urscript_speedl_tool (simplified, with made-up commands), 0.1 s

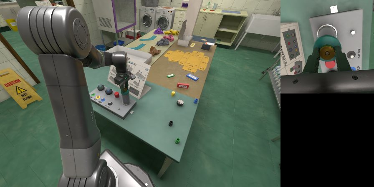R -106 521 559, 0 100 0, -58 0 -81, 30. Base. Head -52 45. Camera 696, 0 71 71, 100 0 0

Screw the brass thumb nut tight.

speedl(in_tool([0.002, -0.002, -0.008, -0.03, 0.01, 0.10]), a=5)
rq_move(255)
set_base([0.000, 0.000, 0.00])
set_head([0.00, 0.00])
